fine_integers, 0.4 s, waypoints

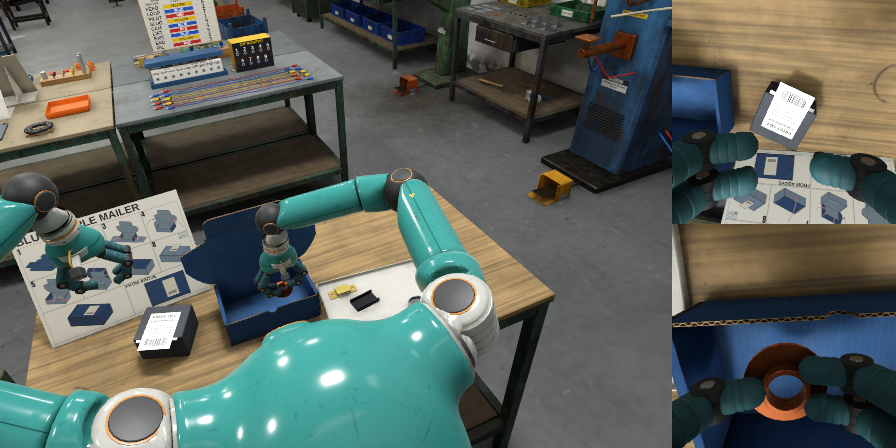R 490 -60 922, 8 0 -100, 1 100 1, 20, tips 0 -19 129, 12 17 131, -12 19 130. L 410 280 1163, 17 -13 -98, 1 99 -14, 29, tips 0 23 130, 12 -23 131, -12 -23 131. Base. Camera -358 86 1739, 76 -27 -59, -39 -92 -7
49033,-6005,92213,129,30571,78,1968,0,-1912,12909,1151,1661,13101,-1152,1872,12951,41043,27979,116315,-53,29608,-2019,2891,0,2348,12990,1151,-2250,13057,-1152,-2257,13089,0,0,0

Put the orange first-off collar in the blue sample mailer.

49433,-5833,84508,131,31305,123,496,0,-1481,12738,1151,1138,12842,-1152,1578,12788,41062,27971,116292,-54,29612,-2019,2935,0,2341,12992,1151,-2243,13055,-1152,-2246,13098,-8,-8,1
